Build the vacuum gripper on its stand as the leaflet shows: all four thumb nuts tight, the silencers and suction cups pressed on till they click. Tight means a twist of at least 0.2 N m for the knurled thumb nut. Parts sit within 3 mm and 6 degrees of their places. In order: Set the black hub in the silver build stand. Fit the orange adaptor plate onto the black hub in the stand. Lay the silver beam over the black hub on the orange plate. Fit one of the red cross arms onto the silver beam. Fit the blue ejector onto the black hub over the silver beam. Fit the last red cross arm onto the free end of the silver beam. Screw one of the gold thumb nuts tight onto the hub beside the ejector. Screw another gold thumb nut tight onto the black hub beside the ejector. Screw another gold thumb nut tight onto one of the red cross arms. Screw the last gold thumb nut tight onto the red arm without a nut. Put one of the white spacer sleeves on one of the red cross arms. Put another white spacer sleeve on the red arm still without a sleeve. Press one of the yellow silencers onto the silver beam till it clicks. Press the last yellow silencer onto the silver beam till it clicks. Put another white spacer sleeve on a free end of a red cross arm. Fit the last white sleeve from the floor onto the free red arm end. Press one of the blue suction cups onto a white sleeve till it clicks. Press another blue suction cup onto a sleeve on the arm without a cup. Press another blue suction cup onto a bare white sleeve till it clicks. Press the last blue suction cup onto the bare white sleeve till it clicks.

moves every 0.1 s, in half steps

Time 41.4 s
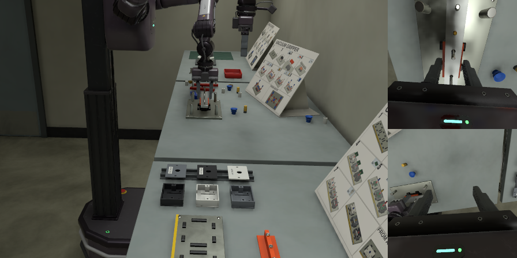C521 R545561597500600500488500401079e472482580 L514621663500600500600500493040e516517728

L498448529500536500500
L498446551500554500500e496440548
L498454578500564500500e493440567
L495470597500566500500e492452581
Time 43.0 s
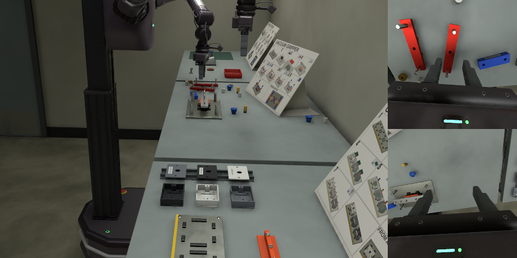C521 R545561598500600500488500401079e472483579 L513619739500600500474500403040e491513799

L499512516502518500500
hold
hold
hold
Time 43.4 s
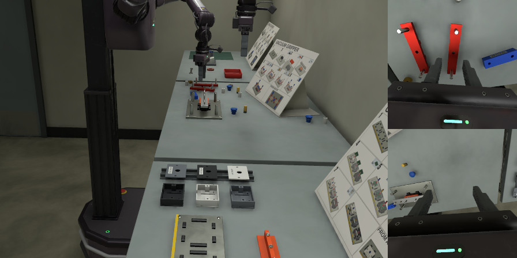C521 R545561597500600500488500401079e472482579 L513620740500600500469500405040e490516801

L498498500
hold
L500510500
L502528498e508530498
L501542496
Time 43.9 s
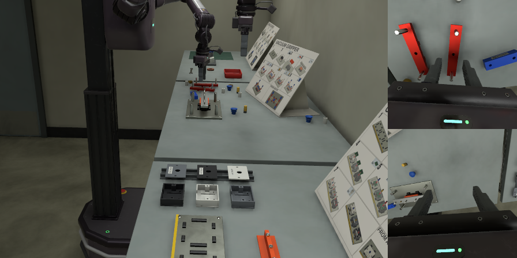C521 R545561597500600500488500401079e472482579 L514623740500600500469500405040e491518801

L502546498
L502540498498502498500
L498534500
L496524501
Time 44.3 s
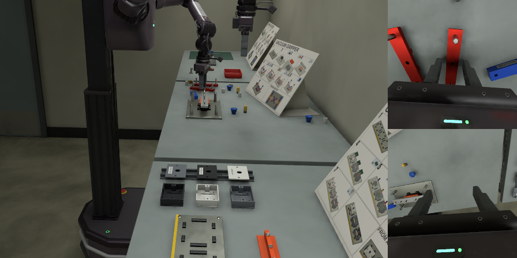C521 R545561597500600500488500401079e472482579 L514632739500600500469500405040e493524799

L498510500
hold
hold
L498500500500500500460
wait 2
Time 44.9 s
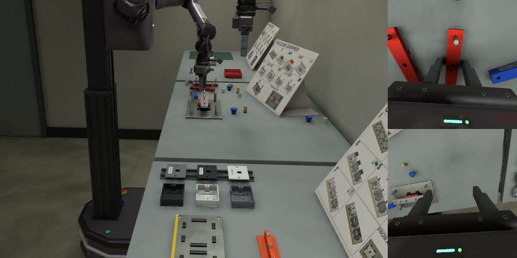C521 R545561597500600500488500401079e472482579 L514634739500600500469500405040e494524799

hold
hold
hold
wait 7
L498500498
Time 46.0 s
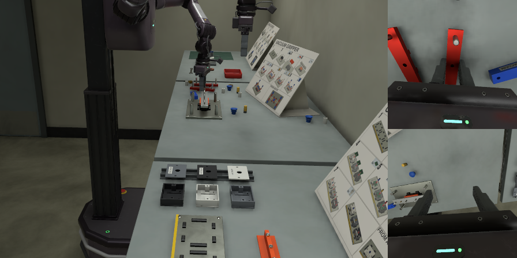C521 R545561597500600500488500401079e472482579 L514634739500600500469500405023e494524799

hold
hold
hold
L498478500
L498458500
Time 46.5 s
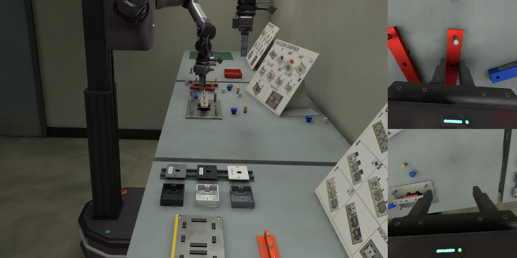C521 R545561597500600500488500401079e472483579 L514632739500600500469500405023e493524799

L498446500
L498444500500498500500
L499456494500496500500
L499470484500494500500
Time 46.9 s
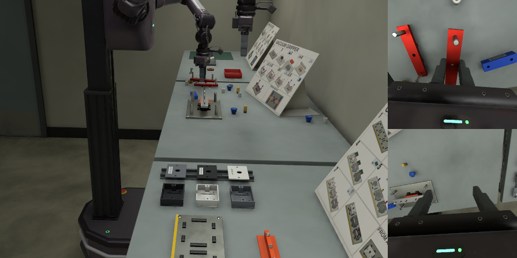C521 R545561597500600500488500401079e472482579 L514621739500600499470499405023e491519801

L499476464500490500500
L500478443500488500500
L501478426502486500500e558486437
L500478420500482500500e557486429
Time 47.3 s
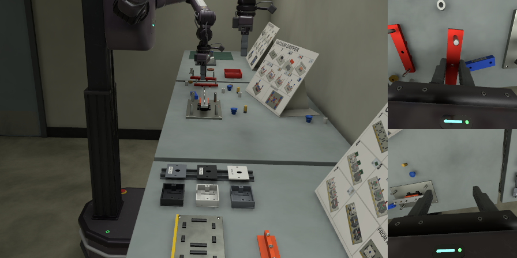C521 R545561598500600500488500401079e472482580 L515616727500600500479500402023e499517792

L498482433500484500500
L497488447498486500500
L498488443498490500500
L498484433500492500500e535492434
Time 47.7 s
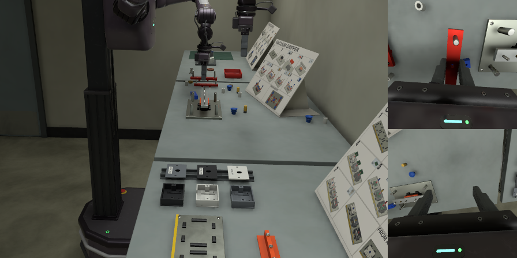C521 R545561597500600500488500401079e472482579 L515613713500600500490500401023e507516781

L498482419500494500500e535472413
L499482408500496500500e532472406
L500488410500496500500e527490411
L498494423498494498500
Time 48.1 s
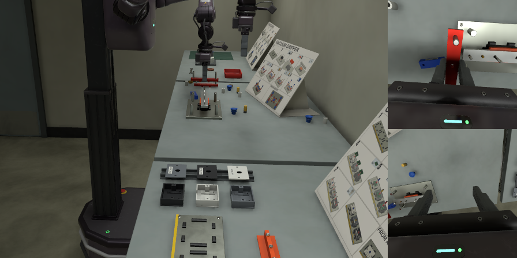C521 R545561597500600500488500401079e472482579 L515610693500600500494500400023e514512761

L497504447
L498510470498498500500
L498506488500498500500
L498502498
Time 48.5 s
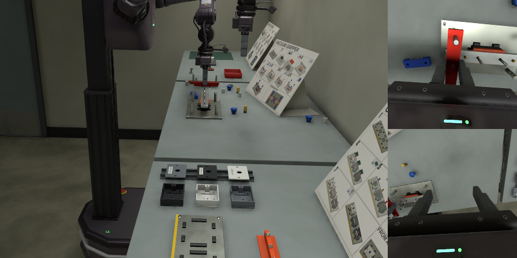C521 R545561597500600500488500401079e472482579 L515612685500600500496500400023e516514753

hold
L498498502
hold
hold
hold
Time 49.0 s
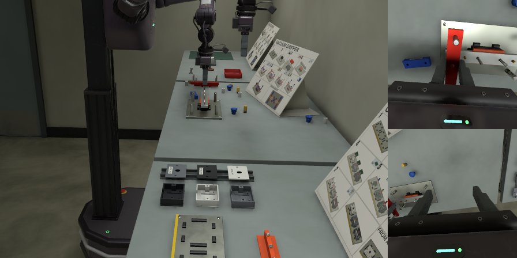C521 R545561597500600500488500401079e472482579 L515612685500600500496500400023e516514753

L499498504
hold
hold
hold
L496506503
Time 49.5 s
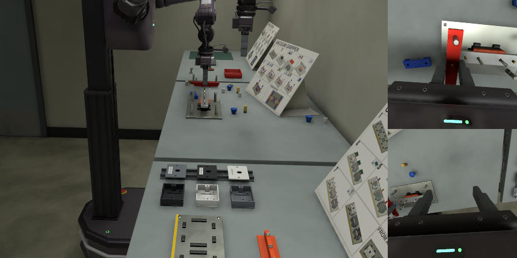C521 R545561597500600500488500401079e472482579 L515612685500600500496500400023e516514753

L495512503
L496512501
L498508500
L498508502
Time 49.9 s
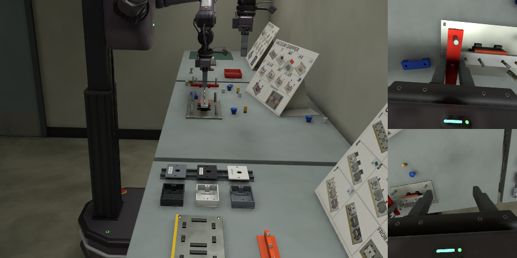C521 R545561597500600500488500401079e472482579 L515615685500600500496500400023e517515752

L496508503
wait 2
L498498502
hold
L498500502
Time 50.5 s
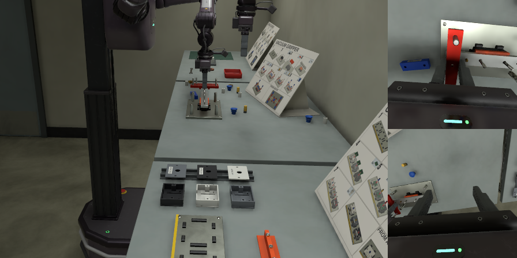C521 R545561597500600500488500401079e472482579 L515616685500600500496500400023e517516752

L498514502
L498526502
L498526500
L498518500500498500510
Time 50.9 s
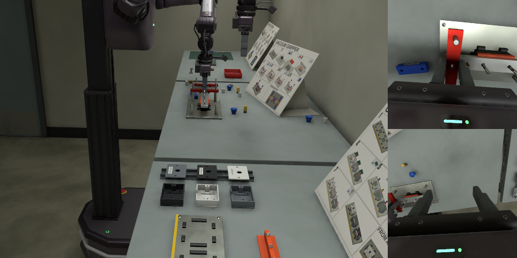C521 R545561597500600500488500401079e472482579 L515621685500600500497500400023e517519751

L498508502500498500509
hold
L496500503
hold
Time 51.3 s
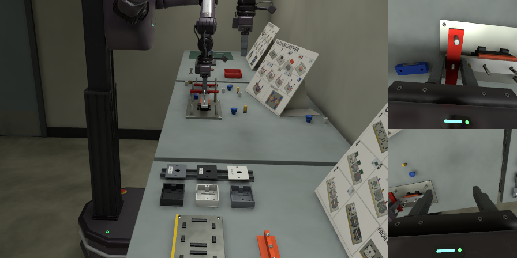C521 R545561597500600500488500401079e472482579 L515622685500600500497500400032e517520751

hold
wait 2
L498484502
L498468502500504500500
L497466507500520500500
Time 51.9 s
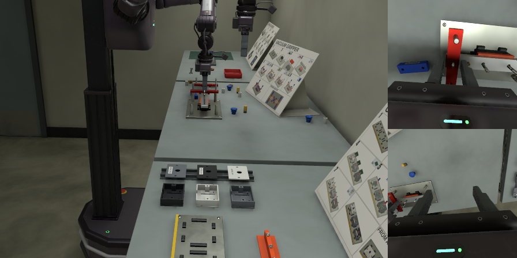C521 R545561597500600500488500401079e472482579 L515618685500600500496500400032e517518752

L493470518500538500505
L486476542500554500500e489464537
L475484566500564500507
L466498581500568500500
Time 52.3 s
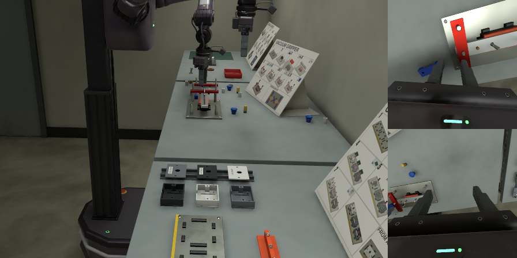C521 R545562597500600500488500401079e472482579 L512613694500600500459500409033e514511760

L462510581500570500508
L465514568500568500500
L472512551500568500500
L480510533500570500500e490488518
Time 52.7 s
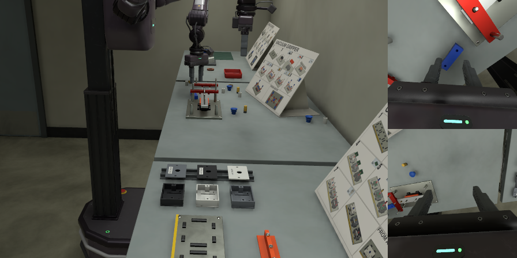C521 R545561597500600500488500401079e472482579 L505616708500600500418500442041e510509772

L486510519500568500503
L490518510500556500500
L493524506500540500500
L497516505500522500500
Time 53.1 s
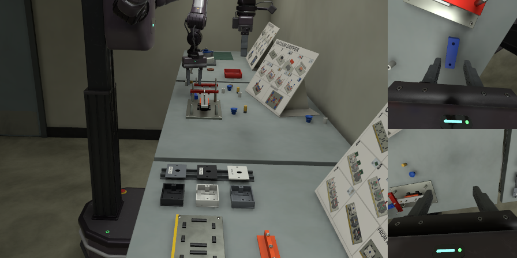C521 R545561597500600500488500401079e472482579 L503620711500600500402500482044e510509772

L498504502
hold
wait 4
L498500500
hold
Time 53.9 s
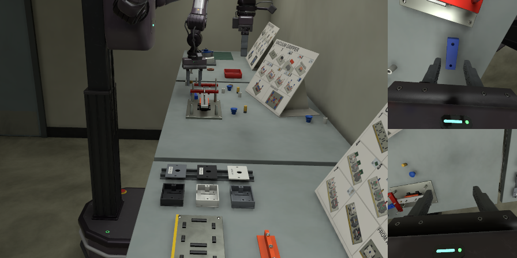C521 R545561597500600500488500401079e472482579 L503620711500600500401500485044e510509772

hold
hold
L499518504
L499538504
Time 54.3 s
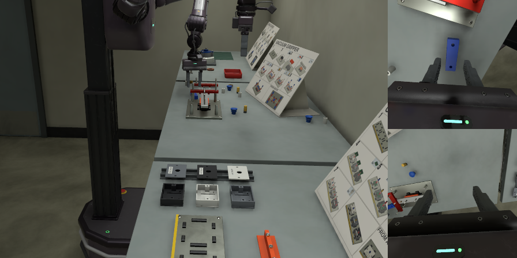C521 R545561597500600500488500401079e472482579 L503624711500600500401500485044e511510771

L499544504e509540494
L500542502e507546503
L498538502e504544501
L498530502500500498500
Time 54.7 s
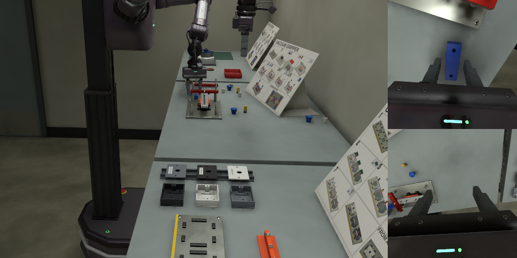C521 R545562597500600500488500401079e472482579 L503633711500600500401500485044e512519771

L498516502
hold
L496500501
L496500501500500500460
